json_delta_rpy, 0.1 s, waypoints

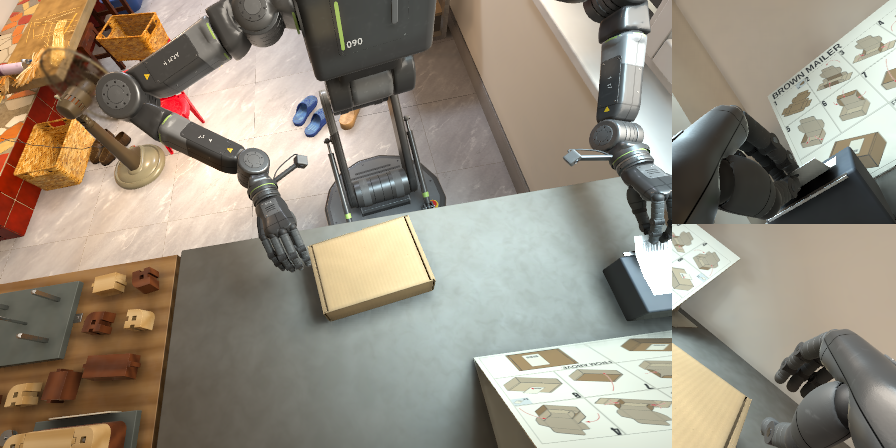R 467 -268 142, 65 14 -75, 73 16 67, 35, tips 15 22 124, 21 72 125, 4 72 125, -13 72 121, -28 74 109. L 601 395 106, 81 -10 -57, -57 7 -82, 0, tips 16 -40 123, 21 -51 125, 4 -51 125, -12 -47 121, -28 -49 109. Base. Camera 784 -145 802, -49 -5 -87, 21 96 -17

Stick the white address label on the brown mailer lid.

{"right": {"position": {"x": -0.6, "y": 0.0, "z": 0.9}, "rotation": {"roll": 0.2, "pitch": -0.3, "yaw": 0.0}, "grip": 0.37, "thumb": {"thumb_x": 0.1, "thumb_y": -0.1, "thumb_z": 0.0}, "index": {"index_x": 0.3, "index_y": 1.0, "index_z": 0.7}, "middle": {"middle_x": 0.0, "middle_y": 0.2, "middle_z": 0.1}, "ring": {"ring_x": 0.0, "ring_y": 0.1, "ring_z": 0.0}, "little": {"little_x": -0.1, "little_y": 0.1, "little_z": 0.0}}, "left": {"position": {"x": 7.2, "y": -0.9, "z": 27.2}, "rotation": {"roll": -0.1, "pitch": 0.8, "yaw": 0.0}, "thumb": {"thumb_x": 0.3, "thumb_y": -10.5, "thumb_z": -3.3}, "index": {"index_x": -0.8, "index_y": 8.4, "index_z": -3.5}, "middle": {"middle_x": 0.0, "middle_y": 4.4, "middle_z": -2.0}, "ring": {"ring_x": 0.2, "ring_y": 1.2, "ring_z": -0.4}, "little": {"little_x": 0.0, "little_y": 0.1, "little_z": 0.0}}, "base": {"forward": -0.1, "left": -0.3, "turn_left": 0.0}}
